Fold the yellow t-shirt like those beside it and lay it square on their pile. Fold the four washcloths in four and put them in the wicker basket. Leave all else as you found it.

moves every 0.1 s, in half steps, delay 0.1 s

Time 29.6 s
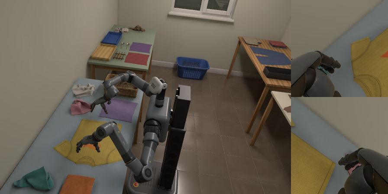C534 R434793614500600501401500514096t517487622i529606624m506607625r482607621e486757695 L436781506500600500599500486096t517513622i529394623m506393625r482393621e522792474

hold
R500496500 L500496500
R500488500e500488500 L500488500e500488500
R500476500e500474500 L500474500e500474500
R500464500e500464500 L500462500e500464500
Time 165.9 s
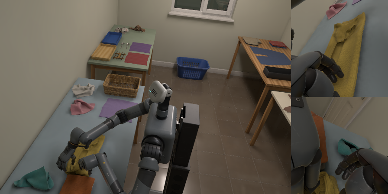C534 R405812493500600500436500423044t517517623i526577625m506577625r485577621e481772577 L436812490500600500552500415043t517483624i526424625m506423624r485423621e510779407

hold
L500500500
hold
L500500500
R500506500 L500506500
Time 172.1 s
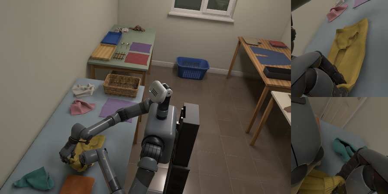C534 R405804499500600500435500424003t517530624i524550625m506549625r487548621e481770583 L435803495500600500553499415003t516464624i524446625m506444624r487451621e503779409

R501464520 L502466521
R502474516 L503476517
R500486508
L501498501
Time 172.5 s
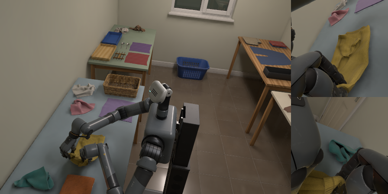C534 R405798503500600500435500424003t517530624i524550625m506549625r487548621e481769585 L436798499500600500553499415003t516464624i524446625m506444624r487451621e499778411

hold
hold
hold
R500492508 L500490508497500500500
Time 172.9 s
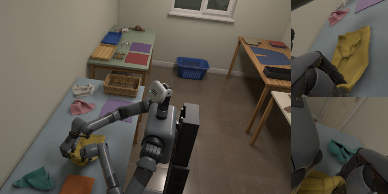C534 R405798503500600500435500424003t517530624i524550625m506549625r487548621e481769585 L436798498500600500553499415003t516464624i524446625m506444624r487451621e499778411

R502482516499500501500 L502482516
R502476524496500502500 L503476523497500500500
R504472528493498502500 L504472528494500500500
R504472531493498502500 L504470534493500502500
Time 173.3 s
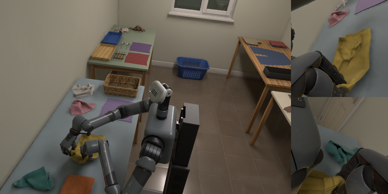C534 R406793507499600497435497424003t517530624i524550625m506549625r487548621e482769589 L436793503500600497553497415003t516464624i524446625m506444624r487451621e493777414

R504472537493500502500 L504472537493500502500
R505476541493500502500 L505474541493500502500
R504478545492498500500 L506478547492500500500
R506482552489498500500 L506482552487502502500
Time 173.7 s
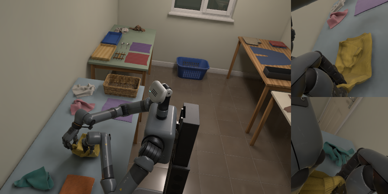C534 R406788515498600491436492424003t517531624i524550625m506549626r487548621e485769596 L437788511499600491553493415003t516464624i524446625m506444624r487451621e483776421

R507484556484500502500 L507484556486502503500
R509488563483500503500 L509486563484500502500
R509490566482500502500 L509490566484500502500
R509496566483500500500 L509496566483500503500
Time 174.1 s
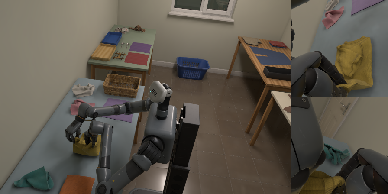C534 R408785528496598479436482426003t517531624i524550625m506550626r487548621e493772605 L438785524497598479552484416003t516464624i524446625m506444624r487451621e471773435

R507504565483500500500 L510504565483500503500
R506512566483500503500 L509510566483500503500
R506518566483498503500 L507516565482500502500
R506520563482498502500 L509522563483500503500
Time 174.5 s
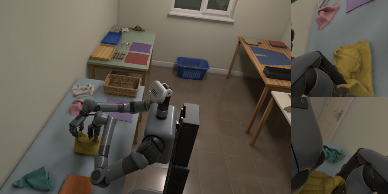C534 R409787542495594467436472428003t517531624i524550625m506550626r487548621e503775612 L440787538496594466553474420002t516464624i524446625m506444624r487451621e463768451

R506524561482500502500 L509524561484500502500
R507528556484500502500 L509528555484500502500
R507530551484500502500 L507530551486502503500t505467485
R506532547484500502500 L507534548487502502500
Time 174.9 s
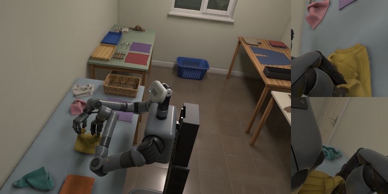C534 R410793554493589456437462432003t517531624i524550625m506550626r487548621e511779615 L441793550494589455554465423002t516464624i524446625m506444624r487451621e461765466

R505534544487500502500 L507536545487500502500e497484552
R507534539487500502500 L508536541487500502500e493472545
R505534535487500502500 L508534535490500502500e491466538
R505530530490500502500 L505532530492500500500e492468534
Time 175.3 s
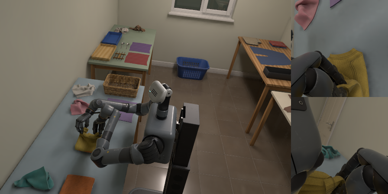C534 R412800562492584447437454437002t517531624i524550625m506550626r487548621e516782615 L442800558492584446554458427002t516464624i524447625m506444624r487451621e460760476

R504528525492500500500 L504530525493500502500e495470531
R502526521493500502500 L505526521494500500500e498476526
R502522516493500502500 L505520515494500500500e501484523
R503512508 L503512508e500492511
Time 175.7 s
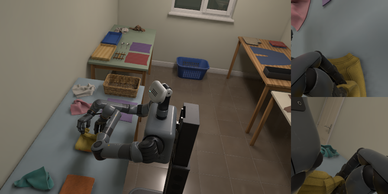C534 R412806567491581442438450440002t517531624i524550625m506550626r487548621e518784614 L443805563492581442555455430002t516464624i524447625m506444624r487451621e459755483

hold
hold
hold
hold
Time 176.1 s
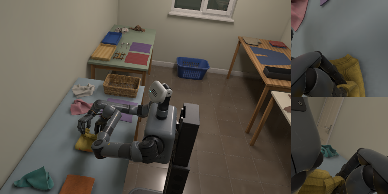C534 R412806567491581442438450440002t517531624i524550625m506550626r487548621e518784614 L443806563492581442555455430002t516464624i524447625m506444624r487451621e459754483

R499500501
hold
hold
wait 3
R500498494 L500498494
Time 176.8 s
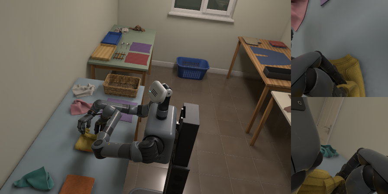C534 R412806567491581442438450440002t517531624i524550625m506550626r487548621e518784614 L443806563492581442555455429002t516464624i524447625m506444624r487451621e459754483

R498498490 L498498490
R497498486 L498498484
R497498483 L497498483
R497498483 L498498484
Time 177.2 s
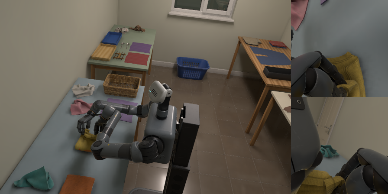C534 R412806564491581442438450440002t517531624i524550625m506550626r487548621e517784613 L442806560492581442555455429002t516464624i524447625m506444624r487451621e458755481

R498498487 L500500489
L498500493500500500500
R500500497 L500500497
hold
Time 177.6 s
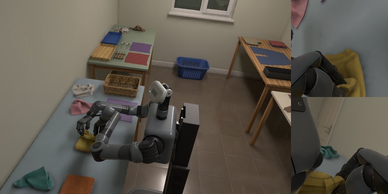C534 R412805563491581442438450440002t517531624i524550625m506550626r487548621e517785612 L442806559491581442554455429002t516465624i524447625m506444624r487451621e458755479

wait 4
L503498500
hold
hold
hold
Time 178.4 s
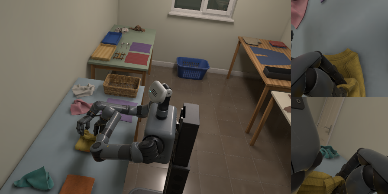C534 R412805563491581442438450440002t517531624i524550625m506550626r487548621e517785612 L442805559492581442554455429002t516465624i524447625m506444624r487451621e458755479

Rt503530488i499484493m500492495r500502501 Lt504471488i499516493m500505497r500501499
Rt501514495i500500499m500506499r499508501 Lt502489495i500501498m500495499r499490501
Rt500494499i502520502m500518500r498526502 Lt500511500i502484500m500488500r498478502
R500500500t500486500i502519500m500521501r498527501 Lt500519500i502480500m500483501r498477501
Rt500482500i502521498m500516499r498517499 Lt500522500i502480499m500484501r499485499
Rt500489500i501512498m500511498r499506498 Lt500511499i501490499m500491500r499492498
